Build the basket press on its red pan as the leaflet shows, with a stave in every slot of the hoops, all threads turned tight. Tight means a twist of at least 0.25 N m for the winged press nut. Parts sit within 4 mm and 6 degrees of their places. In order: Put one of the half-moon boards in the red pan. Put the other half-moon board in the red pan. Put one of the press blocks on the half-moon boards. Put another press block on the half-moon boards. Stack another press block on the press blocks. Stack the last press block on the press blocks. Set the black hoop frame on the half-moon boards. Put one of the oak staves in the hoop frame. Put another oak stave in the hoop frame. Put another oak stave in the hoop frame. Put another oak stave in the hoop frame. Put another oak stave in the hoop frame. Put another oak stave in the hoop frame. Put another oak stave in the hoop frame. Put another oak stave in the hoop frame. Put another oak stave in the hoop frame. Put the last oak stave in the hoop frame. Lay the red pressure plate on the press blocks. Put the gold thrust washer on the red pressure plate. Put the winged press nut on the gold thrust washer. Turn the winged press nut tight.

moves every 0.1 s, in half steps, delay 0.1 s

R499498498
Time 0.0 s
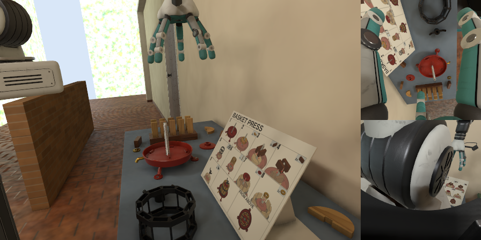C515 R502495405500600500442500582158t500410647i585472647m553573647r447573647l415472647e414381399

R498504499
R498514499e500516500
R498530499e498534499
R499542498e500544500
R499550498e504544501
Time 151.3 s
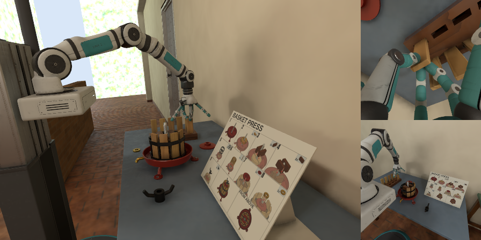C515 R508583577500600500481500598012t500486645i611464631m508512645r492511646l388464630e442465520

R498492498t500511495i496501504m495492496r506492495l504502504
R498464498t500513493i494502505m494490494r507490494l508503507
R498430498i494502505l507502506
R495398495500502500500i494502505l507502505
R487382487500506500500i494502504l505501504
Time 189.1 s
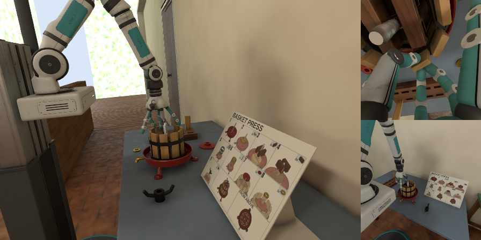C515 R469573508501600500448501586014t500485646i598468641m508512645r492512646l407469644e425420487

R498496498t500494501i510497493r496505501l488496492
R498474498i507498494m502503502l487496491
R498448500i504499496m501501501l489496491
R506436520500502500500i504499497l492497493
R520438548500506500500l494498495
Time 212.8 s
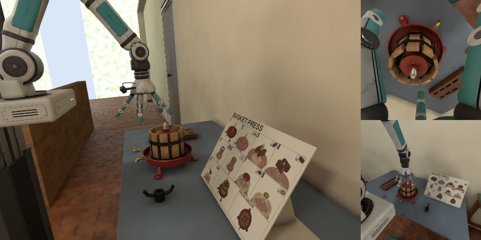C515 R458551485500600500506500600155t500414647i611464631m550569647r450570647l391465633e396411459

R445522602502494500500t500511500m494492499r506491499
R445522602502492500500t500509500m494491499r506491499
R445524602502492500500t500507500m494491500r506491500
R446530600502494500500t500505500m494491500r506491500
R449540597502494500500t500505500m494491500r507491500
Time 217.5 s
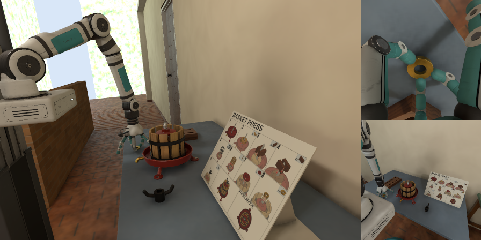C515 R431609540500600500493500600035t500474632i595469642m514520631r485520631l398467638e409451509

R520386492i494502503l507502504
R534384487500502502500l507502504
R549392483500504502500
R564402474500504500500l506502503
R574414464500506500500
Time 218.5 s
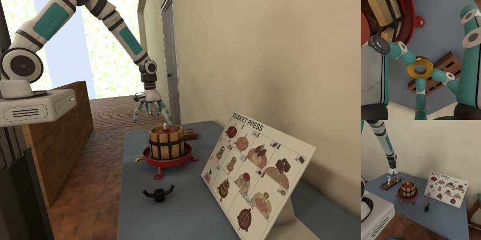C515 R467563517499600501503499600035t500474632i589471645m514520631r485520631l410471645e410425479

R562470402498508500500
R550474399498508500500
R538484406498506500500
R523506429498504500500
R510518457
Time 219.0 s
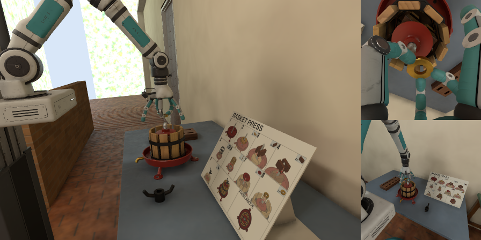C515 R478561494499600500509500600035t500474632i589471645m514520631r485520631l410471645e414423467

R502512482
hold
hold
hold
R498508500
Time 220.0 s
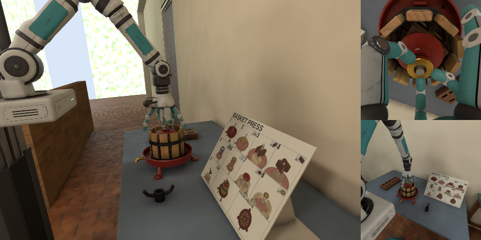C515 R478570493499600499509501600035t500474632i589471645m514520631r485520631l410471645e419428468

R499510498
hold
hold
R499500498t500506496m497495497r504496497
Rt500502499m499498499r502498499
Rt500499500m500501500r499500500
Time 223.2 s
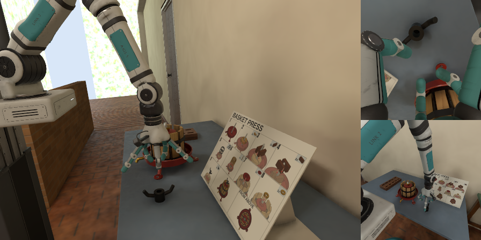C515 R474592425499600501478499598054t500465636i613464629m520528636r479528636l389464631e431437432

R498556483499498498500
R499530496l499500499
hold
R498498500500500500500
R498498500
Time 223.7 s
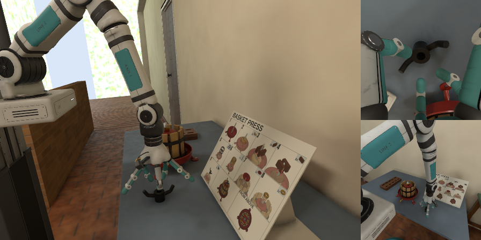C515 R474600423500600500477500597054t500465636i613464629m520528636r479528636l388464630e435443430

Rl498499498
hold
hold
Rl499500499
R498498501
hold
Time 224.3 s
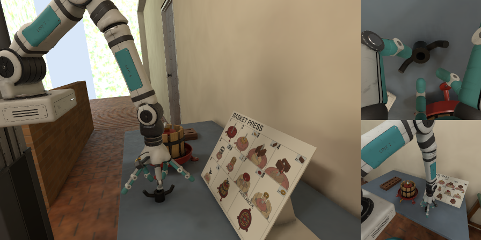C515 R474600423500600500477500597054t500465636i613464629m520528636r479528636l387463629e435443430

hold
hold
R500516500
R500534498
R499542498
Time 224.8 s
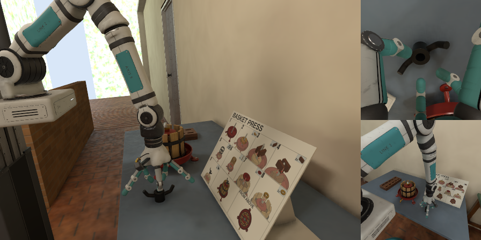C515 R474603423500600500477499597054t500465636i613464629m520528636r479528636l387463629e437446430

R498542500498500500500
R498534500
R498522500
R498510500
R498502500
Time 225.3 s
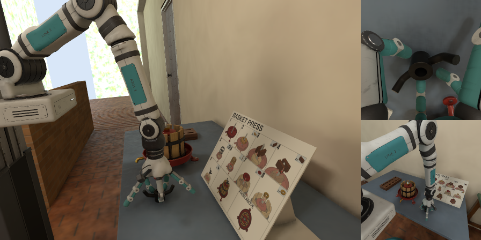C515 R474612423500600500477500597054t500465636i613464629m520528636r479528636l387463629e441453429

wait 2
Rt500502498m499499498r501499498
R498500500t500506497m497496497r503496497
Rr503496497
Rm497496498r503496498
Rr502497499
Rm497495500r503496500
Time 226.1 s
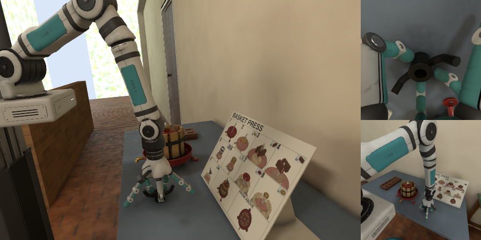C515 R474612423500600500477500597043t500470633i613464629m517524633r483524633l387463629e441453429

Rt500501500m497496500r503496500
Rt500502500m497496500r503496500
Rt500502500m497495500r503496500
Rt500505500m497495500r503496500
Rt500505500m500500499r500500499
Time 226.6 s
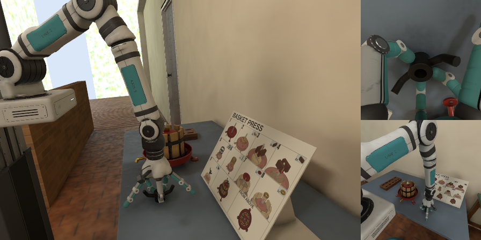C515 R474612423500600500477500597034t500472633i613464629m514519633r486519633l387463629e441453430

Rt500502499m498498498r502498498l501500500
Rt500507495i497501503m495494495r505494495l504501503
Rt500511492i494502505m492489492r508489493l506502505
Rt500512491m491488491r508488491l506502505
R500498500t500513491i494502505l506502505
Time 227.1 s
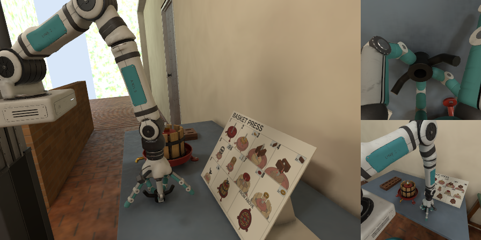C515 R474612423500600500477500597031t500474632i608465634m513518633r487519633l392465633e441453429

Ri494502505r508489492l506502505
Rt500513492i494502505l506502504
Ri494502504l506502504
R498494500i494502504l506502504
R498470500l507502504
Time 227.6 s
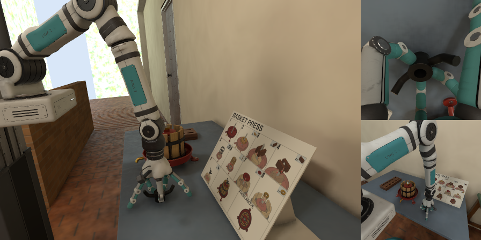C515 R474611423500600500477500597031t500475632i599468640m513518633r487519633l401468640e441453429

R500438502i494501503l507502504
R498408508l507502504
R498388516500498500500
R499384531i496502502l505502503
R502388546i496502502
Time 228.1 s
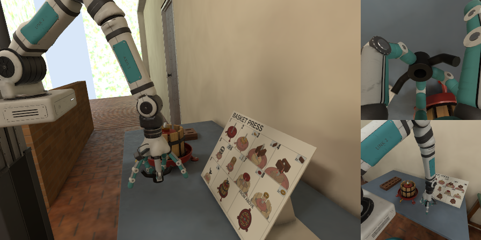C515 R474587426500600500476501597031t500475632i593469643m513518633r487519633l409470644e429434434

R504398563502498500500
R503408577502496500500
R502422589500496502500
R505436600500496502500
R506450608502496500500
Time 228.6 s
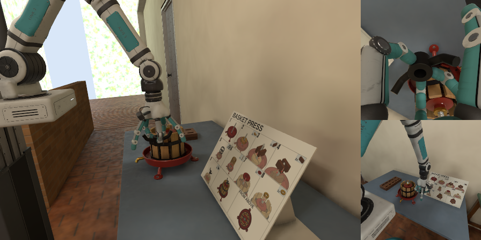C515 R476564449500600499474501596031t500475632i590471645m513518633r487519633l411471645e414420447

R507460612502496500500
R506466614502494500500
R504468616502494500500
R504470614502496500500
R504478604502496500500
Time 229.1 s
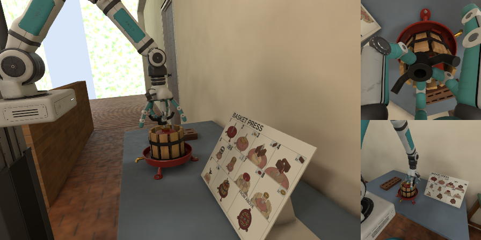C515 R477555480500600499469501595031t500475632i590471645m513518633r487519633l411471645e410419460

R503498577
R501514548502498500500
R501514521
hold
hold
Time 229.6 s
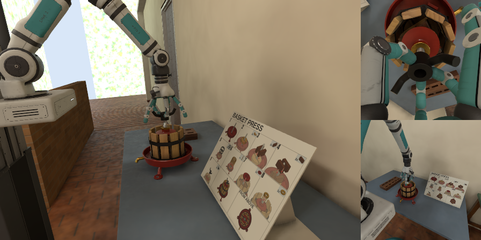C515 R478557493499600500468500595031t500475632i590471645m513518633r487519633l411471645e412421465

hold
Ri499500500r509489491
hold
hold
R499496496
hold
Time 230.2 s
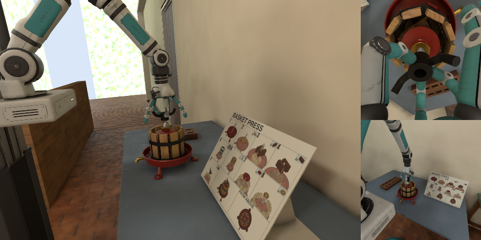C515 R478557493500600500468500595031t500475632i589471645m513518633r487519633l411471645e412421465

hold
hold
R498506500
R498516500499500498500
R499520498
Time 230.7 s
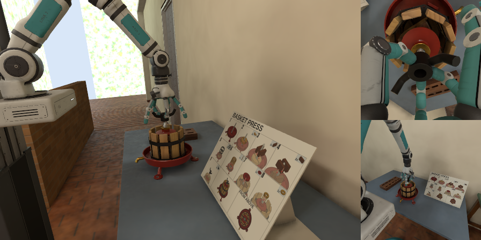C515 R478559493500600499468501595031t500475632i589471645m513518633r487519633l411471645e413422466

R497516497
R497508497
R499500498500506500500
R499500496500544500500
R499500498500584500500
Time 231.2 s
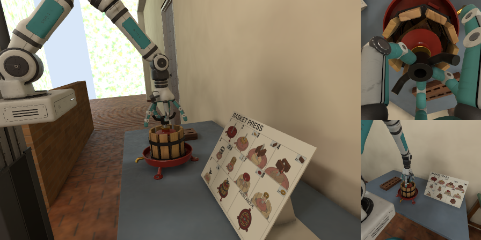C515 R478561493500600499491501600031t500475632i589471645m514518633r487519633l411471645e415423467

R499500498500600500500
R499500496500602500500
R499500496500604500500m490490491
R499500498500604500500
R499500498500604500500
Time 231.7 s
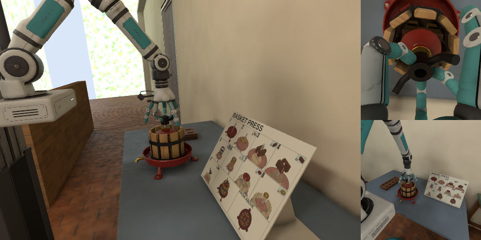C515 R479562493500600499571500570031t500475632i589471645m514518633r487519633l411471645e415424467

R499500498500604498500
R499500496500602498500
R499500496500602500500
R499500498502604500500
R499500498502604500500
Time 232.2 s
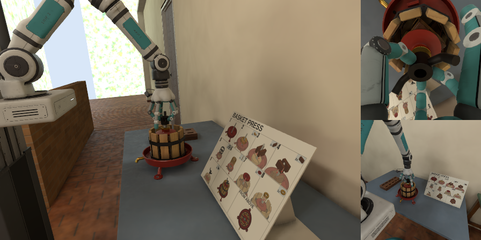C515 R479562492500600500598500478031t500475632i589471645m514518633r487519633l411471645e415424466

R499500498500584500500
R499500498500542500500
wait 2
R499502498t500511493m490490492r508489492
Rt500506499i503499499m494496499r504494499l496499498
Rt500488512i510497495m507514513r491512513l489496494
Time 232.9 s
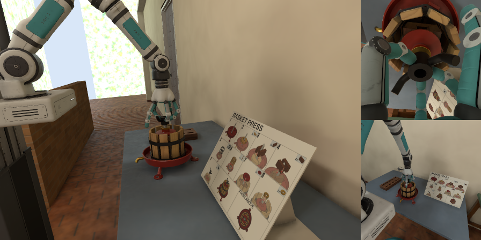C515 R479562492500600500582500443031t500475633i589471645m513518633r487519633l411471645e415424466

Rt500461518i517494490m525536518r474535518l483494490
Rt500448515i516495489m534545514r465547513l483494489
Rt500451504i512496491m530539503r473537505l485495488
Rt500470497i510497492m518523497r483523497
Rt500484496m511514496r490514496l496499496
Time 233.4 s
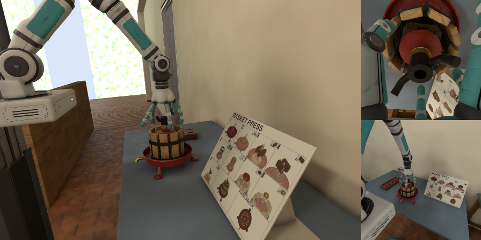C515 R479562492500600500582500443145t500417649i609465632m547565649r454564650l391464633e415424466

Rm506508497l496499496
Rr496505498
R515490497l496499496
R544478496
R566478491
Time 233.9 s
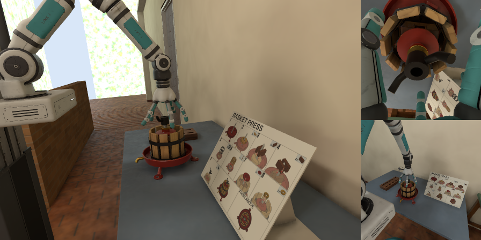C515 R485559492500600500583500444158t500410647i613463629m553573646r447573647l391465633e417425466

R575490489
R577496485
R579498479
R569498461
R550498436
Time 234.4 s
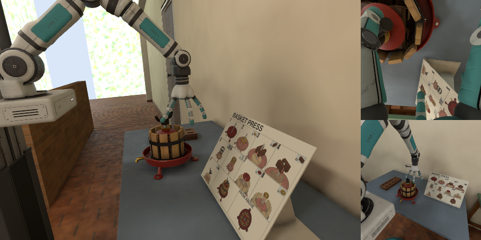C515 R504559487499600500583501444158t500409646i613463629m553573646r447573647l391465633e427434464

R519500420
R482500420t500502501
R449498437
R424498464
R418500501
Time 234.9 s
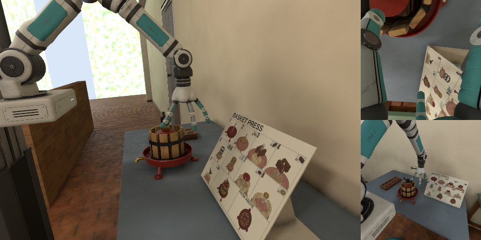C515 R497559470500600500582500443158t500412647i613463629m553573646r447573647l391465633e423428456

R426500536
R452500563
R484500578t500498499
R520500574t500497499
R552500557
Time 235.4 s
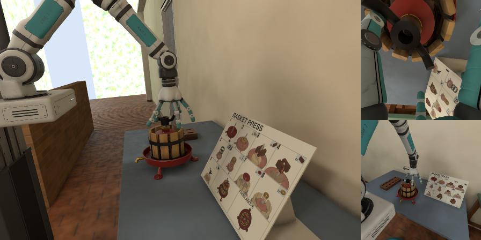C515 R491560488500600499583500444158t500410647i613463629m553573646r447573647l391465633e419426463

R574500527t500498499
R580500492
R566498456
R541498430
R508498420t500502501
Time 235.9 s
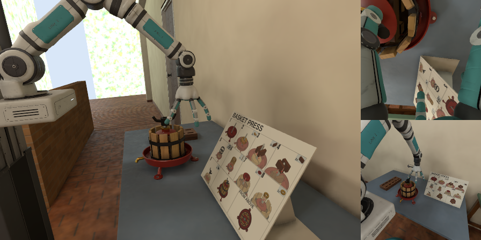C515 R507560482499600500583501444158t500407645i613463629m553573646r447573647l391465633e429435462

R473500422t500503501
R442500441t500503501
R422498472t500502501
R420498510
R430500543
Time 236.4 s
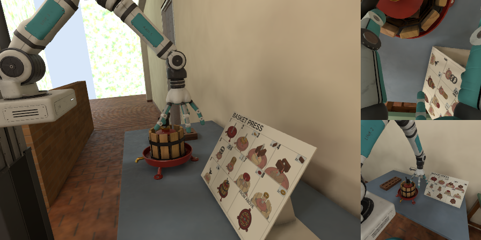C515 R490560472500600500582500443158t500413648i613463629m553573646r447573647l391465633e421426457

R458502566
R494500579t500497499
R528500572
R560500553t500497499
R574500519t500498499
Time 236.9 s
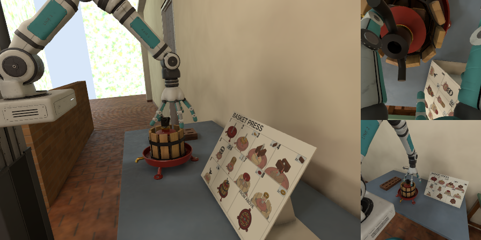C515 R494561489500600499583500444158t500409647i613463629m553573646r447573647l391465633e423430465

R578498483
R563498451
R536498426t500502501
R501498418t500503501
R464498424
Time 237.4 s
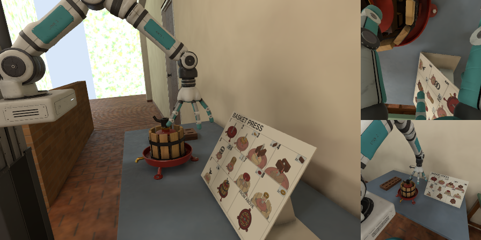C515 R506561476499600500583501444158t500408646i613463629m553573646r447573647l391465633e429434459

R436500448t500503501
R418500481t500502501
R422500517
R437500549t500499500
R465500572
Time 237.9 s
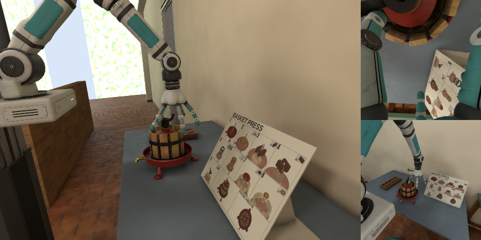C515 R487562477500600500583500444158t500413648i613463629m553573646r447573647l391465633e419425459

R502500581t500497499
R535500568t500497498
R563500546t500496498
R575500511
R576498475
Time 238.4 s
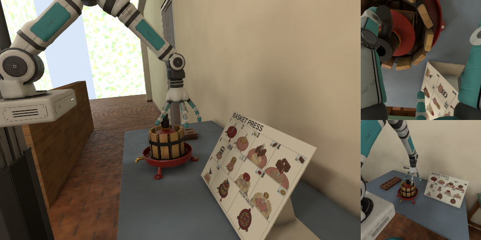C515 R501562489499600500583500444158t500407645i613463629m553573646r447573647l391465633e426433466

R558498444t500501501
R528498422t500502501
R491498418t500503502
R455500428t500504502
R432500455
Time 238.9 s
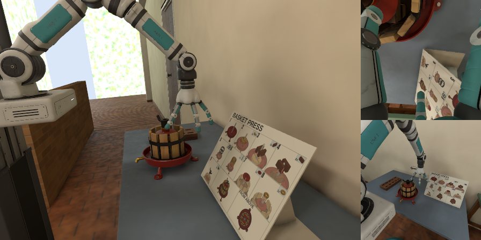C515 R501562470500600500582500443158t500410647i613463629m553573646r447573647l391465633e427432457

R418500489t500502500
R433500507
R468498507t500499499
R494498501t500498499
hold
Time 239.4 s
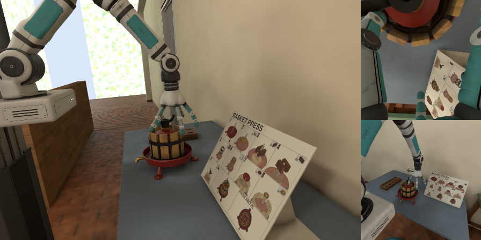C515 R490563471500600500583500444158t500412647i613463629m553573646r447573647l391465633e421426457

Rt500497499
R495498505
R488498518
R485498527t500497499
R487498528
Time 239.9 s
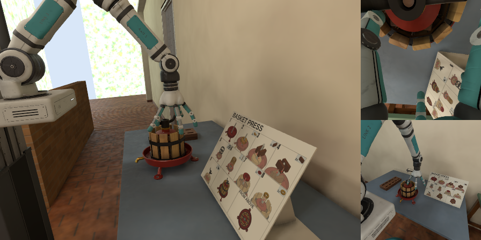C515 R488563474500600500583500444158t500411647i613463629m553573646r447573647l391465633e420426459

R491496522
R492496519
R493498519
R498498518t500495498
R500498516
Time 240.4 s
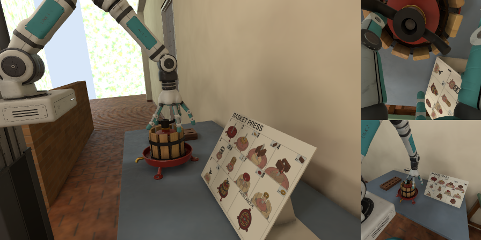C515 R487563479500600500583500445158t500414648i613463629m553573646r447573647l391465633e420426461

R500498516
R501498515t500492497
hold
Rt500491497
hold
